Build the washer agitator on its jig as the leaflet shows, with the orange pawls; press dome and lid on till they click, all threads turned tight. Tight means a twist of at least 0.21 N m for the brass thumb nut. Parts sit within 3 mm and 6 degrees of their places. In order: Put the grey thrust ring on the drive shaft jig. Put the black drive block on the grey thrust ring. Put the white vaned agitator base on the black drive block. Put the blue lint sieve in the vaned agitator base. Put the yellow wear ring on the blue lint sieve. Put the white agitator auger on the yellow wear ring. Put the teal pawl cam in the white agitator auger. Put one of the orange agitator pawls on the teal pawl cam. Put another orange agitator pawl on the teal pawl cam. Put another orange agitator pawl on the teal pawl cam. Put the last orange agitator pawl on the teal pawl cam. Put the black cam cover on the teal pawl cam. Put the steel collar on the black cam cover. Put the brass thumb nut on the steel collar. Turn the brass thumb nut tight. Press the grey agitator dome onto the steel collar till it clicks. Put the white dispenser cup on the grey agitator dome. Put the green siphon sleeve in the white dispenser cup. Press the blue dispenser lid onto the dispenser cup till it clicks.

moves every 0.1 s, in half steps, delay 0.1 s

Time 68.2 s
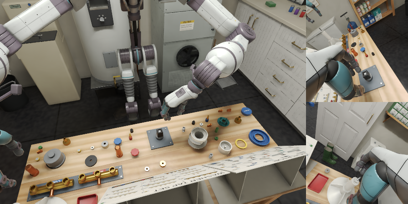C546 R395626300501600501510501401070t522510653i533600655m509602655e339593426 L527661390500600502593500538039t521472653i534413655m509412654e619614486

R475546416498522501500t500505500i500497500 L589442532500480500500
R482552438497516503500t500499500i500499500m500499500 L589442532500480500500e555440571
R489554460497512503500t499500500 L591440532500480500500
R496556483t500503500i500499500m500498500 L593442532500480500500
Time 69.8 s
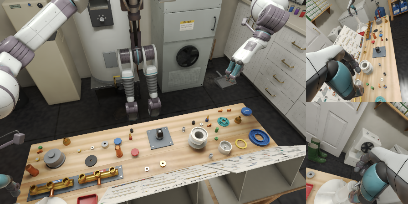C546 R390647286500600500497500400060t521518653i533598654m509598654e351601419 L590627412500600500571500571039t521472653i534413655m509412654e642572535

hold
R493508504
R488518507498500500500
R488526507
R491528504 L500500500
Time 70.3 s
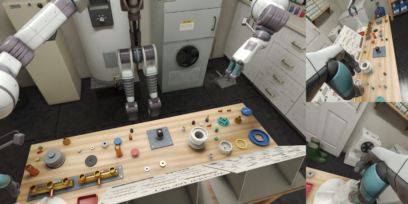C546 R389649287500600500497500400060t521518653i533598654m509598654e350601420 L590627412500600500571500571039t521472653i534413655m509412654e642572535

R496526501
R500528500
R502530500
R500528500
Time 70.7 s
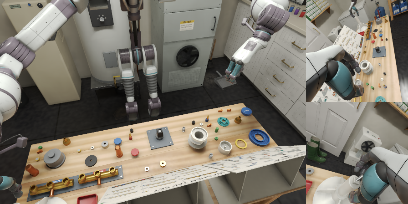C546 R388655287500600500497500400060t521518653i533598654m509598654e350604422 L590627412500600500571500571039t521472653i534413655m509412654e642572535

R500526500
R500522500
R500514500
hold
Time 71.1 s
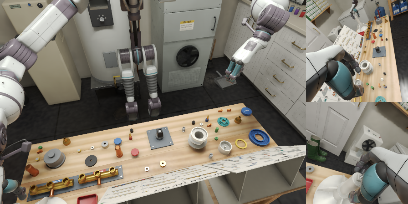C546 R388660287500600500497500400060t521518653i533598654m509598654e351605422 L590627412500600500571500571039t521472653i534413655m509412654e642572535

hold
Rt500504500i500497500m500497500
Rt500505500i500495500m500495500
Rt500505500
Rt500504500i500495500m500495500
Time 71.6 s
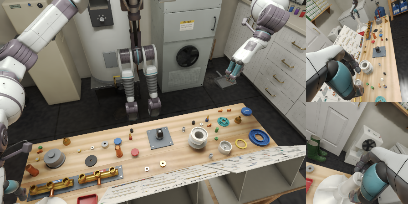C546 R388661287500600499497499400055t522520653i533596655m509596654e351606422 L590627412500600500571500571039t521472653i534413655m509412654e642572535

Rt500504500i500495500m500495500
Ri500495500m500495500
Rt500504500i500495500m500495500
Rt500504500i500495500m500495500
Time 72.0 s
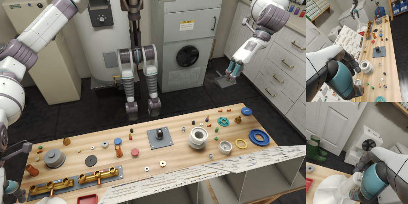C546 R388661287500600499497499400043t522525653i533589655m509589654e351606422 L590627412500600500571500571039t521472653i534413655m509412654e642572535

Rt500504500i500495500m500495500
Rt500504500i500501500m500495500
Rt499500500i500499500m500499500
Rt500512498i499493499m500495498
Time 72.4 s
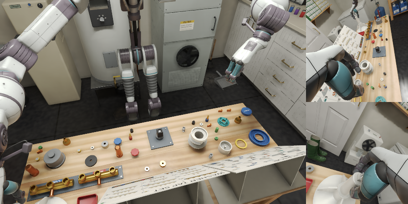C546 R388661287500600499497499400037t522528653i534587655m509584655e351606422 L590627412500600500571500571039t521472653i534413655m509412654e642572535

Rt502522494i499487497m500490496
Rt502524494i499487497m500488496
Rt502524494i499486497m499487496
R500500500
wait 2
R500496498
R501492494t503525493i498487496
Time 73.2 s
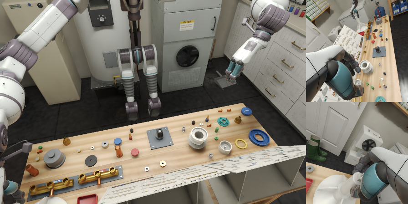C546 R388661287500600499497499400033t522530653i534584655m508583654e351606422 L590627412500600500571500571039t521472653i534413655m509412654e642572535

R503490488t503526492
R504488484t503530491i498485496m500486495
R503482486t503533489i498484495m500485494
R504474491t503534489i497483495m500484494e505484489
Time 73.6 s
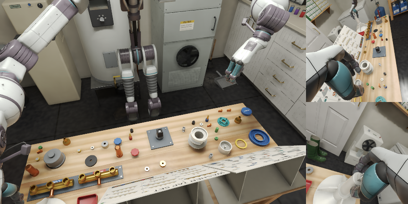C546 R388660285500600500497500400033t522531653i534584655m508583655e352605420 L590627412500600500571500571039t521472653i534413655m509412654e642572535

R503464495m499483493e498482491
R502454500500498500500e493482496
R504442507500492500500t504534489e488480499
R512420511500488500500e484472500
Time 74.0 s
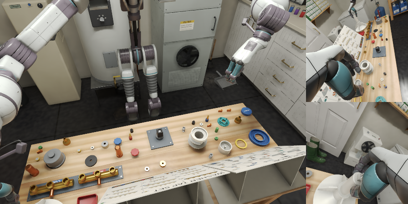C546 R389652284500600500498500400032t522531653i534584655m508583654e352601419 L590627412500600500571500571039t521472653i534413655m509412654e642572535

R524404522500484500500e479468501
R539404536500480498500e479472503
R551408545500476498500e478474507
R559416553502474500500
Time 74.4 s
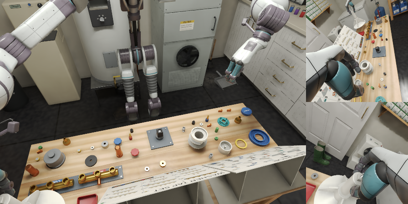C546 R394636288500600499509499400032t522531653i533584655m508583654e348597419 L590627412500600500571500571039t521472653i534413655m509412654e642572535

R566430561502472500500
R571438564502470499500
R576448568502468499500
R580456570502466499500
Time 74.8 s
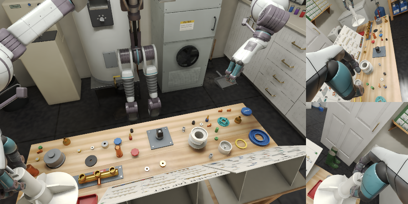C546 R410619302500600499532499405032t522531653i533584655m508583654e344593421 L590627412500600500571500571039t521472653i534413655m509412654e642572535

R581462573500466498500
R583466573500466498500e498494500
R585474574502464500500e503496497
R585478574502464500500e508502492
